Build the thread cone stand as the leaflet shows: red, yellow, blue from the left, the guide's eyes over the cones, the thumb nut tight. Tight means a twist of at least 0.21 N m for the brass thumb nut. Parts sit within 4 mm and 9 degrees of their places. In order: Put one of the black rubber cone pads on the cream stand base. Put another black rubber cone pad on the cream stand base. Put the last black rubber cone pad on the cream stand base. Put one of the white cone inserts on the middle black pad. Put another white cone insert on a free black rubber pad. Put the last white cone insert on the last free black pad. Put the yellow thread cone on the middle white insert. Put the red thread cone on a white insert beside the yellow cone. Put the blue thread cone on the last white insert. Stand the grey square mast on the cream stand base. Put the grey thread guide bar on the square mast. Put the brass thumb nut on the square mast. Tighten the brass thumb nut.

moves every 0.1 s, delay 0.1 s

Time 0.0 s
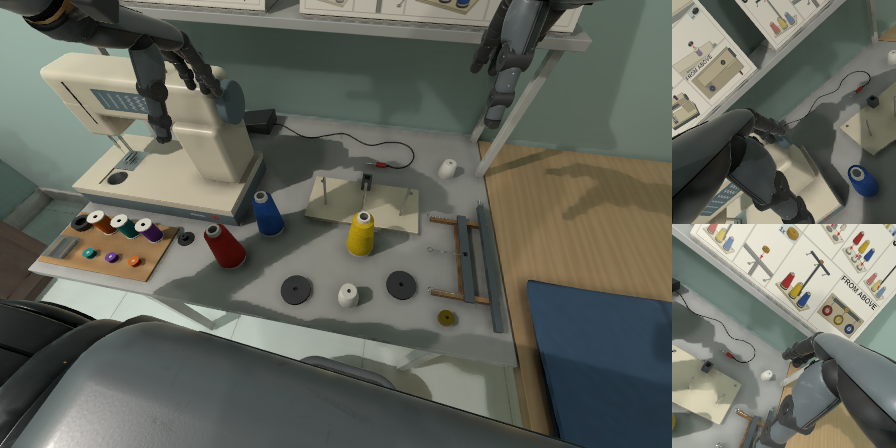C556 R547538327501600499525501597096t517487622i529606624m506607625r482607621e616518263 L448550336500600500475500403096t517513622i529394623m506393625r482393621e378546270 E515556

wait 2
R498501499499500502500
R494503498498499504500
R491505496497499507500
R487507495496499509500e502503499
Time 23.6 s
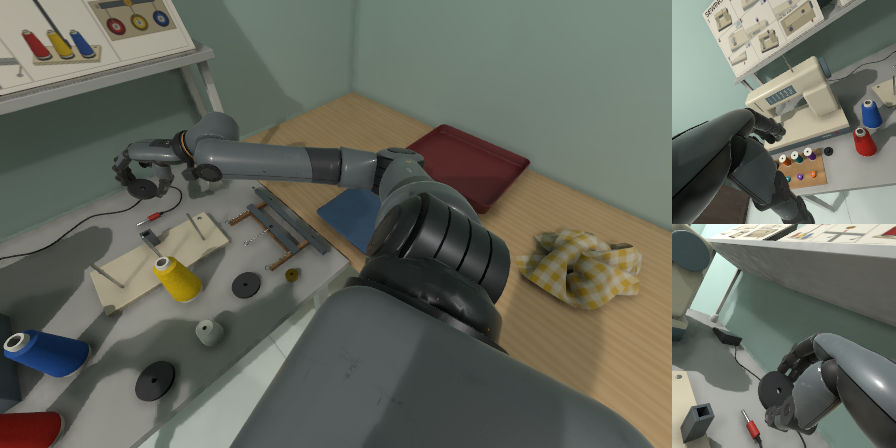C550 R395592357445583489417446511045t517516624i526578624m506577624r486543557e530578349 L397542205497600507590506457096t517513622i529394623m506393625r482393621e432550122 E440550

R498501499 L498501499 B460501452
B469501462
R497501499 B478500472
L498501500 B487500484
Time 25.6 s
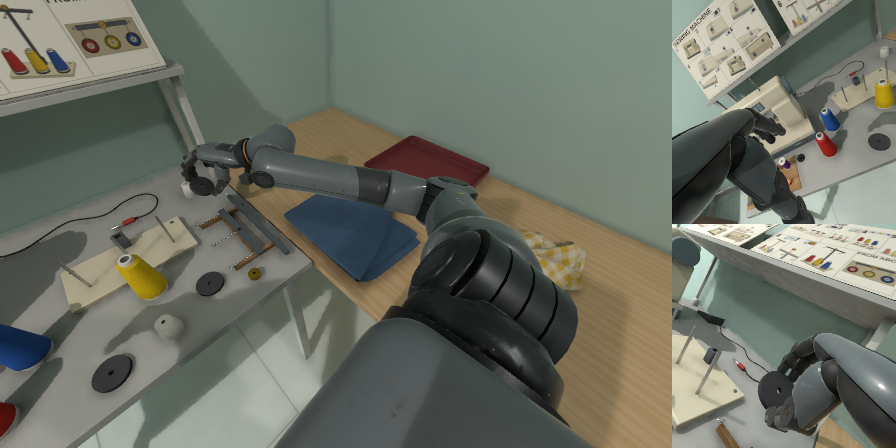C545 R441594382445583507425446538045t517516623i526578624m506577624r486543557e566580332 L394545238499600507572506430096t517513622i529394623m506393625r482393621e401553148 E459545

E639461
E626465
E600472
E563482
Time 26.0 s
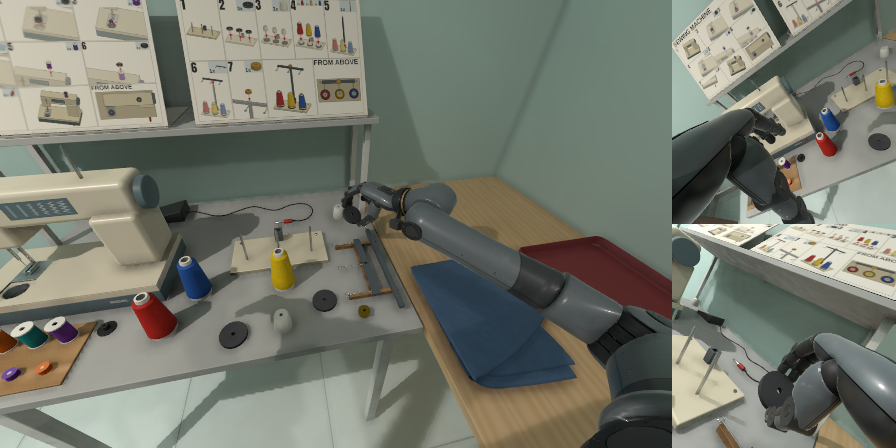C535 R537597388458583537458446573045t517516623i526578624m506577624r486543557e612584276 L417548294503600506520506402096t517513622i529394623m506393625r482393621e373557216 E493535

hold
hold
hold
hold
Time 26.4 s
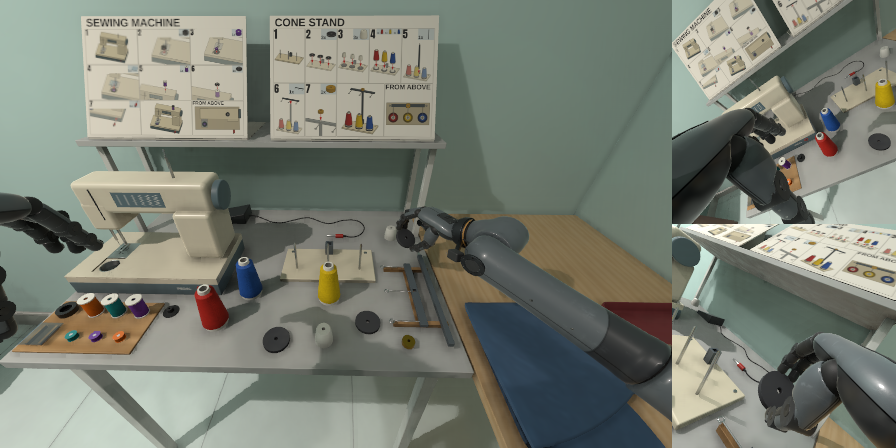C534 R548598384461583540464446576045t517516623i526578624m506577624r486543557e615584268 L422549300504600506513506401096t517513622i529394623m506393625r482393621e373557225 E497534

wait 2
R491499500497500497500
R481497500493500493500
R472496501489500490500
R466496501487500488500
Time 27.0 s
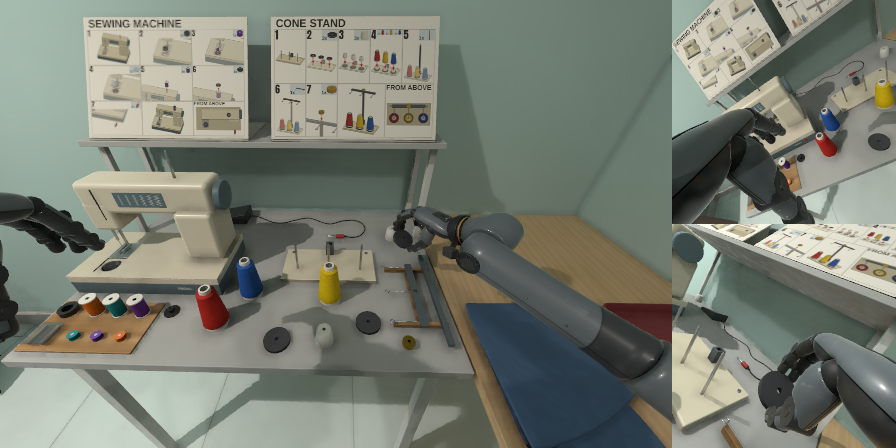C534 R543597384467588534460454579045t517516623i526578624m506577624r486543557e612583274 L422549300504600506513506401096t517513622i529394623m506393625r482393621e372557225 E497534

R464496501486500487500
R464495501486500486500
R464495501486500486500
R465496500487500487500
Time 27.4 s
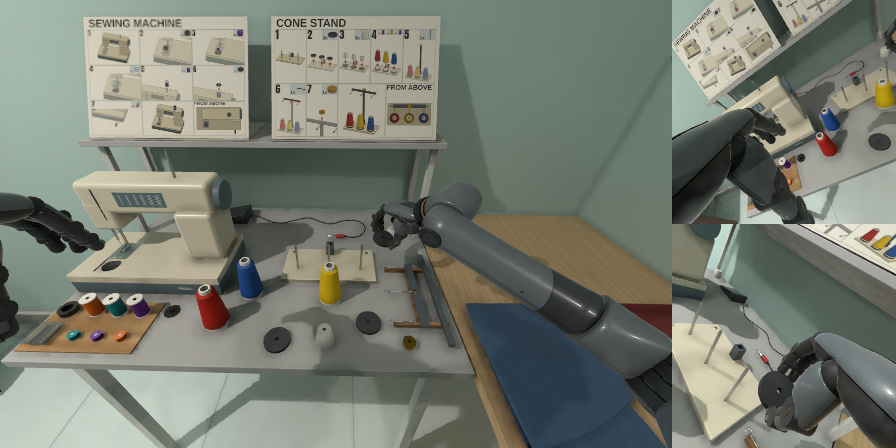C534 R528596384485598515454480586045t517516623i526578624m506577624r486543557e600577291 L422549300504600506513506401096t517513622i529394623m506393625r482393621e373557225 E497534

R470496500489500489500
R478497500492500492500
R488498499496500496500
hold
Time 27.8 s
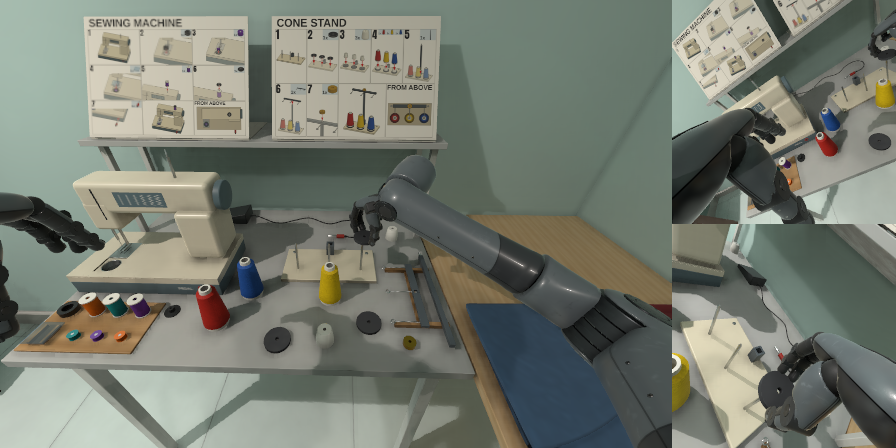C534 R517595383500600500452500588045t517516623i526578624m506577624r486543557e590572300 L422549300504600506513506401096t517513622i529394623m506393625r482393621e373557224 E497534

hold
hold
R501506500
R502511499
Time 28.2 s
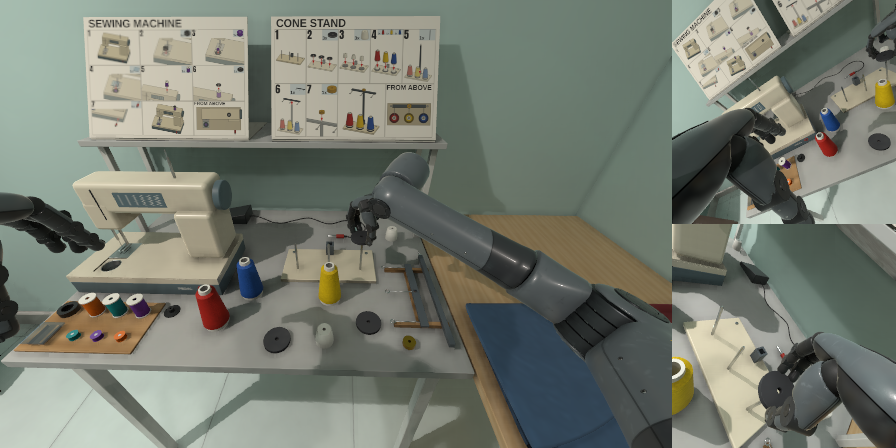C534 R517596383500600500452500588045t517516623i526578624m506577624r486543557e590573300 L422549300504600506513506401096t517513622i529394623m506393625r482393621e373557225 E497534

R502513499
R501512499
R500516500
R500522500
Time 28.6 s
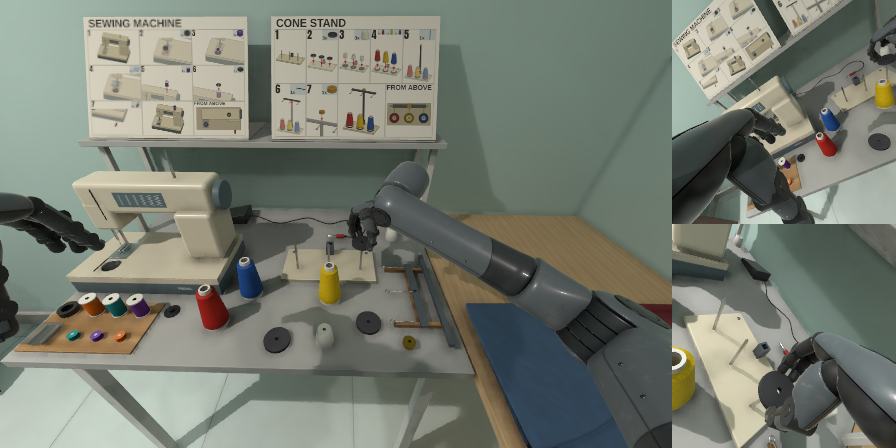C534 R517601383500600500452500588045t517516623i526578624m506577624r486543557e591575299 L422549300504600506513506401096t517513622i529394623m506393625r482393621e373557225 E497534

R500528500
R500530500
R500531499
R500529499
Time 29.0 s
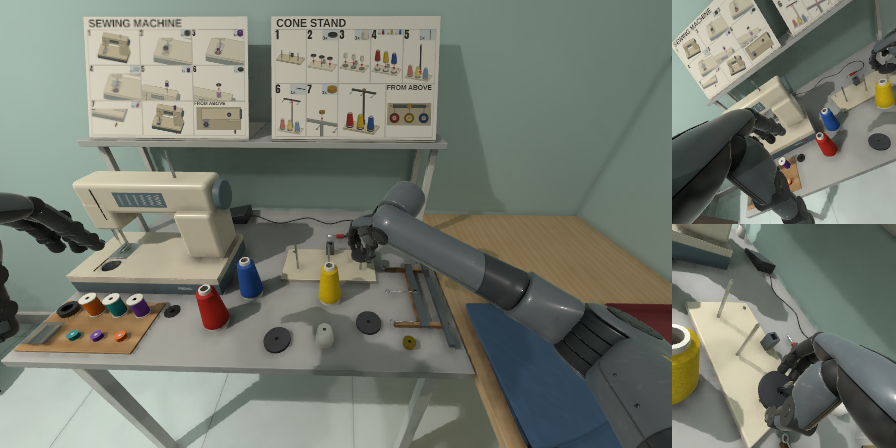C534 R517614383500600500452500588045t517516623i526578624m506577624r486543557e590581297 L422549300504600506513506401096t517513622i529394623m506393625r482393621e373557225 E497534

R500523500
R501516500t502515498i500493500m499493498
R500508499
R500502499
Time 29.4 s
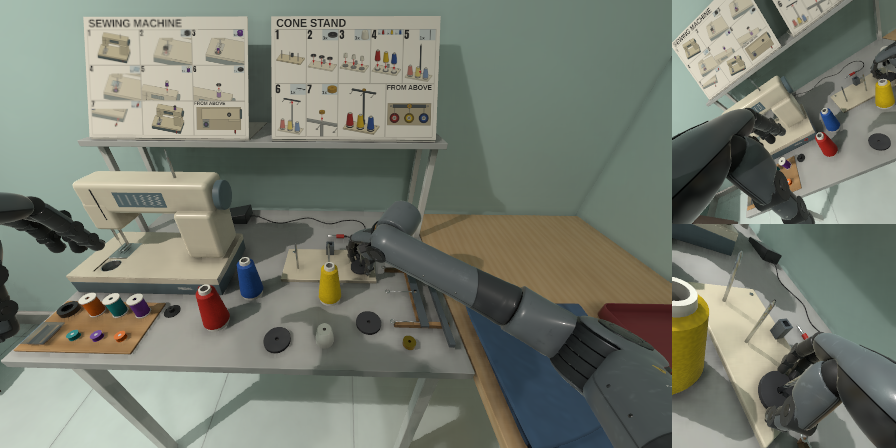C534 R517622383500600500452500588045t518516623i526578625m506577624r486543557e590584295 L422549300504600506513506401096t517513622i529394623m506393625r482393621e373557224 E497534

hold
R500500500
Rt500511499i500494500m500494499
Rt500504500i500498500m500498500
Rt500499500i500501500m500501500
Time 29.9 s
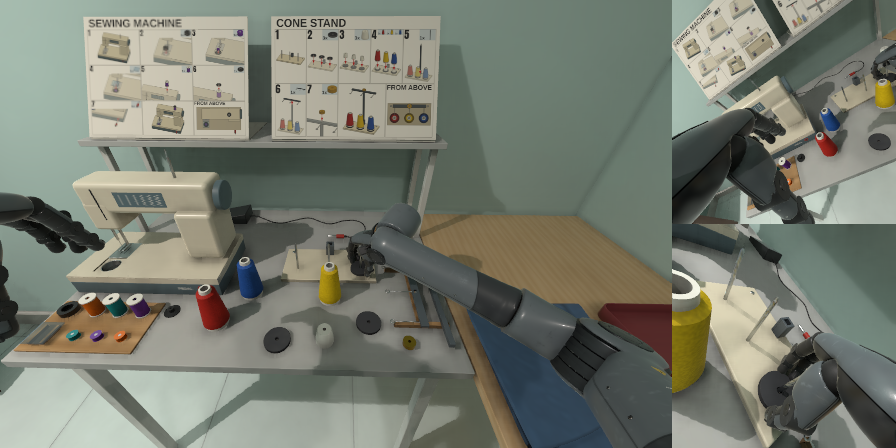C534 R517622383499600500452500588045t517516624i526578625m506577624r486543557e590584295 L422549300504600506513506401096t517513622i529394623m506393625r482393621e373557225 E497534

Ri500502500m500501500
Rt500499500i500502500m500502500
Rt500498500i500502500m500502500
Rt500495500i501505500m500505500r500499502
Rt500490500i501511500m500509500r500499505
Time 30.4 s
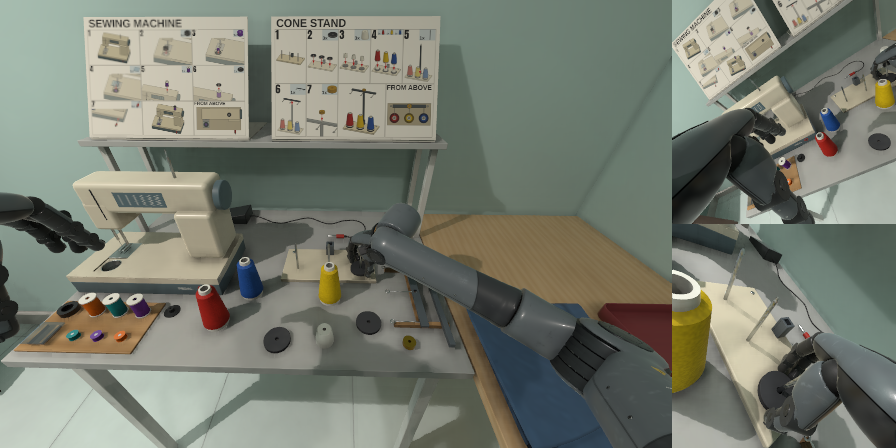C534 R517622383500600500452500588052t517513624i527581625m506580625r486543557e590584295 L422549300504600506513506401096t517513622i529394623m506393625r482393621e373557225 E497534

Rt500492500i501511499r500498506
Rt500496500i501509499r500498506
R500498500i500500499r500499505
R500488500i500497500
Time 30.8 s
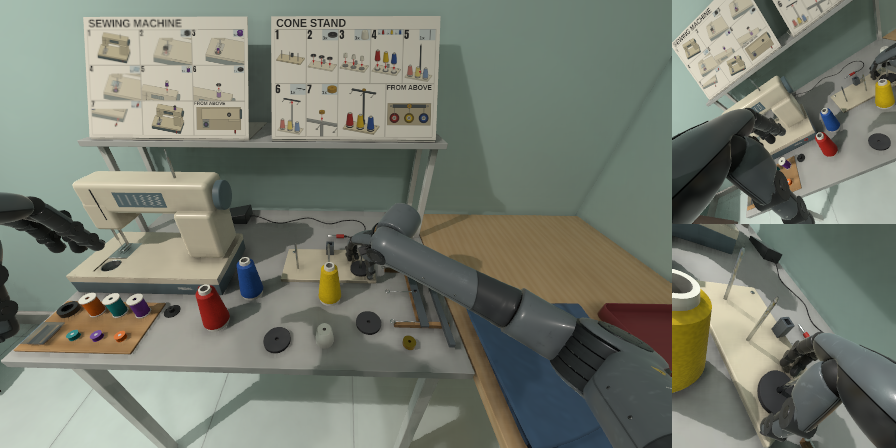C534 R517622383500600500452500588070t517505624i528593624m506588625r487540564e590584295 L422549300504600506513506401096t517513622i529394623m506393625r482393621e373557225 E497534

R500476500i500496500r500500502e503487505
R500464500
R501456500
R500453497
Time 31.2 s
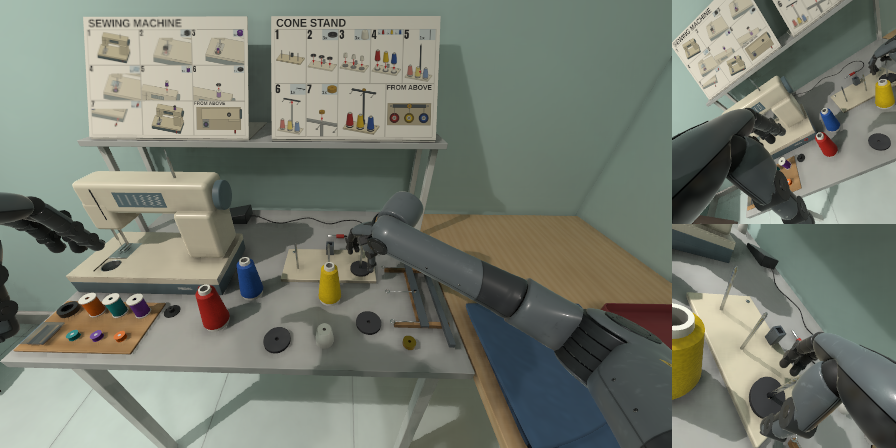C534 R517610383500600500452500588068t517505624i527589624m506589625r487540566e591577298 L422549300504600506513506401096t517513622i529394623m506393625r482393621e373557225 E497534

R500457491
R501471474
R502487458
R503499450
